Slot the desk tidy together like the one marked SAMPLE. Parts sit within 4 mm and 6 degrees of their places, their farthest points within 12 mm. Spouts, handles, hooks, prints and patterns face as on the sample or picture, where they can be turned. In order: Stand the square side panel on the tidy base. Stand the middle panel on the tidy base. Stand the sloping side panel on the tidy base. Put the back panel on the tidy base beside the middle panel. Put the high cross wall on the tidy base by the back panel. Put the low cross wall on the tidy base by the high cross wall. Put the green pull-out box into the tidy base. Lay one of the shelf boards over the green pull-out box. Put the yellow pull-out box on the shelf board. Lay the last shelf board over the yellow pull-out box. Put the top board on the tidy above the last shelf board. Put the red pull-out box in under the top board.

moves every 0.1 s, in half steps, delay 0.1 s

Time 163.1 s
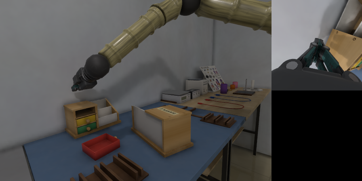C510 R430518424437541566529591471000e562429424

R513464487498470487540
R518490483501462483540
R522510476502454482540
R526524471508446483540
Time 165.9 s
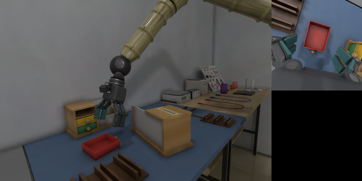C510 R470557386476594476428500570112e567420423

R500506500
hold
hold
hold
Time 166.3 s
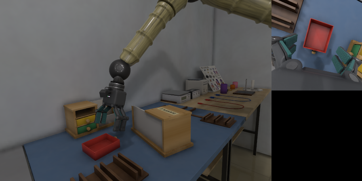C510 R470559386476594476428500569112e566421423

hold
hold
R500516500
R498536501500498500500
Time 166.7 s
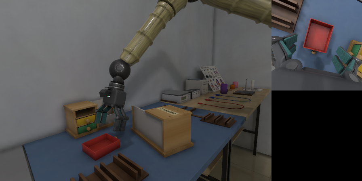C510 R470560386476594476428499569112e566422423

R500550500
R500552500
R500544500
R500532500
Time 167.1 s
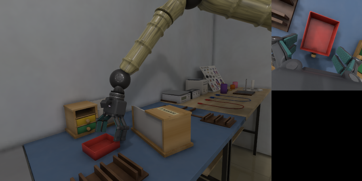C510 R470571387477594476427500569112e562429424

R500518500
hold
hold
R502498499500500500473
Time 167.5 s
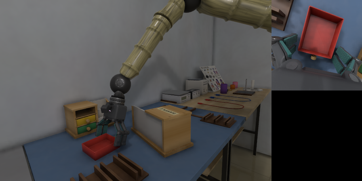C510 R470573387476594476427500569112e562431424

hold
hold
hold
hold
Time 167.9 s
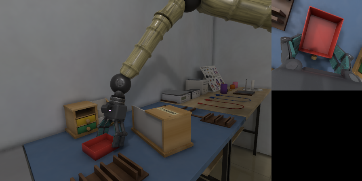C510 R470573387476594476427500569092e562431424

hold
hold
R500500500500500500490
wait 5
Re503508519
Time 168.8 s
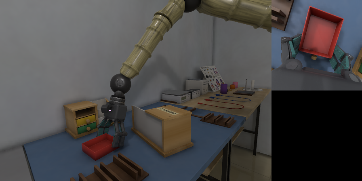C510 R470573387476594476427500569092e562431424

Re506516537
Re507520543
Re507522543
Re507524543
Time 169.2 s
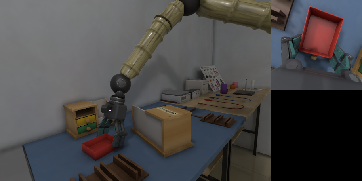C510 R470573387477594476427500569092e563434430

Re508526545
Re509530547
Re509534547
Re511538548
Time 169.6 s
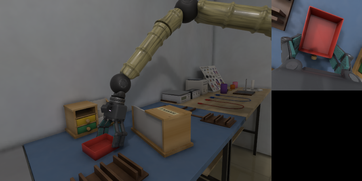C510 R470573387477594476427500569092e565441442

Re511542548
Re511542545
R499500498e513550549
R499494498e514542543
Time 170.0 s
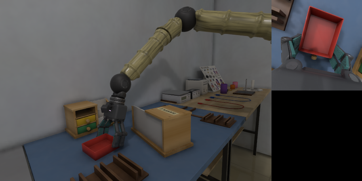C510 R470573387477594476427500569092e567451452

R500476500e513512527
R499462498499504498500e510484508
R496456498499518496500e505462489
R494460499502532492500e498452472
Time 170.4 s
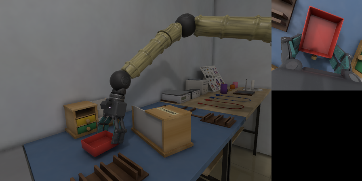C510 R470569387476594476428500570092e569451455

R491464501502546489500e492444455
R490470499503556486500e487444441
R490470499503560486500e486446435
R490470499504562488500e488446431
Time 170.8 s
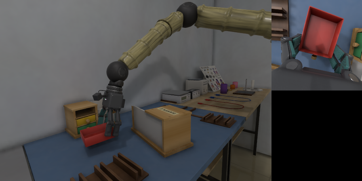C510 R467560387478596485461505592092e567437443

R490468499506564491500e488448428
R489470498506564494500e490452427
R487470499504562495500e492456423
R488470501505564497500e494458422
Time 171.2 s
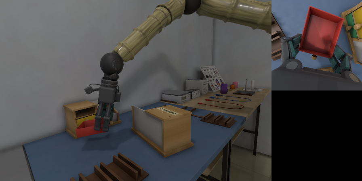C510 R465555387480598497503503600092e565429432

R490468499506564498500e495462424
R490468499506562501500e497466423
R490470499507562503500e498472422
R490474499506560506500e497478427
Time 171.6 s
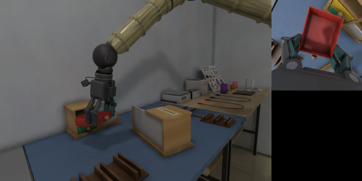C510 R463548387483598509549500587092e564421415

R491480501506548506500
R492490503505534504500
R488508508501522502500
R484522513498512501500
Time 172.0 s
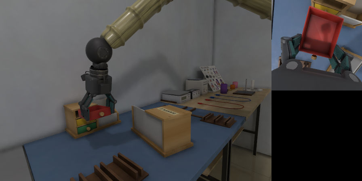C510 R461544387485597520579500561092e563418401

R478518522497506499500
R480508521496502498500
R489502512
hold
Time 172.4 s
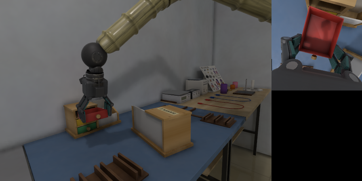C510 R456547391487597518582500558092e561423404

hold
hold
hold
hold
hold
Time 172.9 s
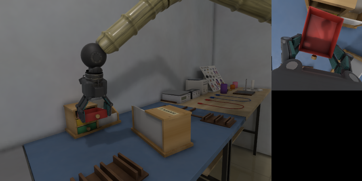C510 R456547391487597518582500558092e561423404

R499498498
R494498502498502497500
R491496504494504494500
R492498506492504496500
R493496507
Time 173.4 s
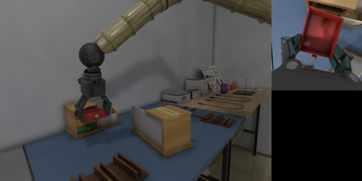C510 R455547392490598516583500556092e560426407

R494496509
R494494506500500500500
R497492502
R497496502504500502500
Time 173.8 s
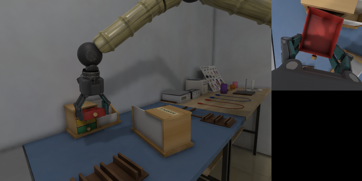C510 R454546393491599514583500556092e560427408

R497502502508500504500
R497508502510500508500
R497510502510500508500e498496479
R496508501509500506500
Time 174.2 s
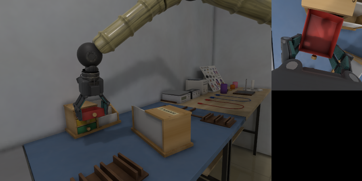C510 R453547394488597519583500556092e559426404

R494506502507498503500
R493504504504496502500
R494502506502496503500
R497502509502494503500
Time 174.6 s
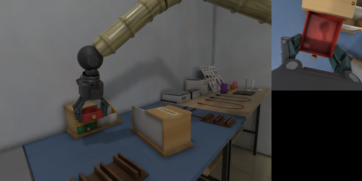C510 R452548395484596523582500557092e559426402

R498502508503494501500
R498500504
hold
hold
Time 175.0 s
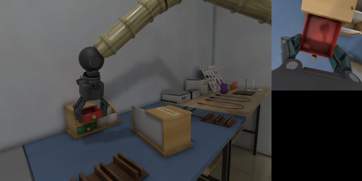C510 R451549396483595524581500559092e559426402

R496502512502492503500
R491504526505486504500
R481504537504488502500
R475504541504492502500
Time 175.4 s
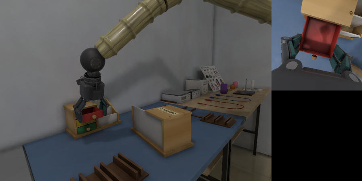C510 R450549399480595525578500563092e559426403

R472504538502494503500
R475502531
R485500517
R496500505500500500520
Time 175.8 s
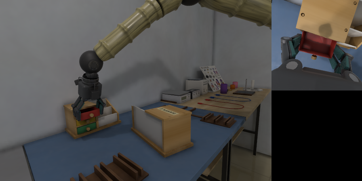C510 R444550408478594525575500567092e557431407

hold
hold
hold
hold
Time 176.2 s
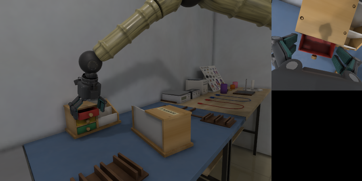C510 R444550408478594525575500567112e557431407

hold
hold
hold
R511498488505500504500
R523496473511500509500e509464456
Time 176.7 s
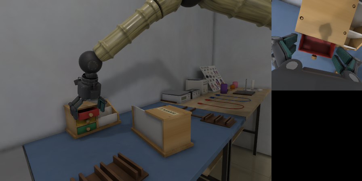C510 R444550408477594526575500567112e557431407

R533492459516500513500e515450425
R538490456517500515500e517450414
R535494462513500513500e515462432
R524496474511500509500e512478461
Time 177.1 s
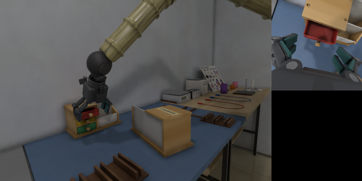C510 R451549399468588536574500567112e560422393

R511498488
hold
hold
R502502499500500500460
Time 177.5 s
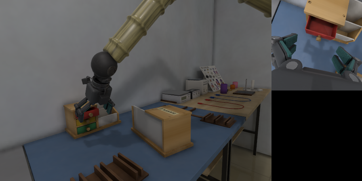C510 R454548397465585539574500567112e562419388

R502500499500500500460
R500500500500500500460
R500500500500500500460
R500500500500500500471
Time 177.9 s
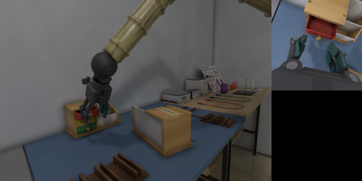C510 R454549397465585539574500567057e562419388

hold
hold
hold
R498500501
R491500511e494510528
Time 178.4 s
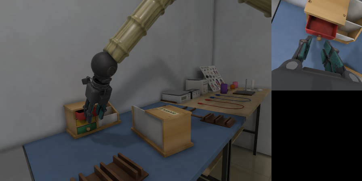C510 R454548397465585539574500567040e562419388

R479500523e491518552
R472500533e491522547
R469500533e491522533
R475500527e492520524
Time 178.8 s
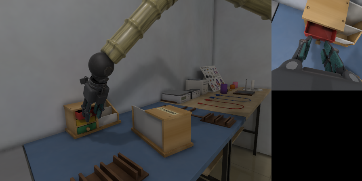C510 R449549402465585539575500567040e560424397

R478498524
R483500521
R488498515
R494498506
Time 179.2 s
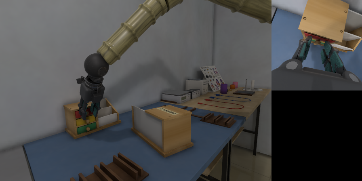C510 R444549407465585539575500567040e559427401

hold
hold
hold
hold
R511490488
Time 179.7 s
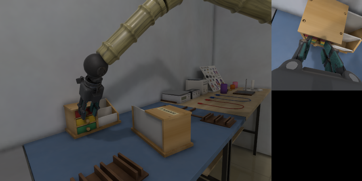C510 R444548407465585539575500567040e558427401

R524478474
R532458462
R535444459500500500540e529446486
R533434463500500500540
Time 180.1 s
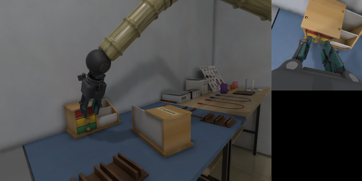C510 R449542401465585539574500567040e563417396

R529430468499500498540
R522440476499502498540
R515458483500502500529
R508482490
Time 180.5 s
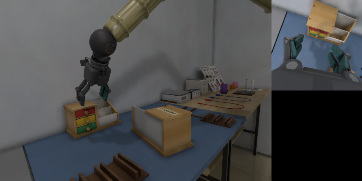C510 R455530396465585539575500567094e568408394

hold
hold
hold
R500498500
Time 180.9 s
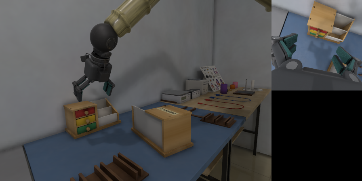C510 R456527394465585539575500566111e570407393

hold
hold
hold
hold
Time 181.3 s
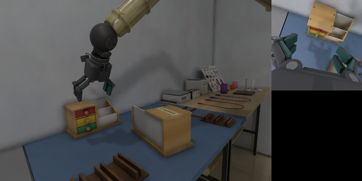C510 R455527394465585539575500566111e570407393

hold
hold
hold
hold
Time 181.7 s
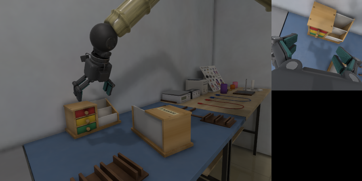C510 R455527394465585539575500566111e570407393

done
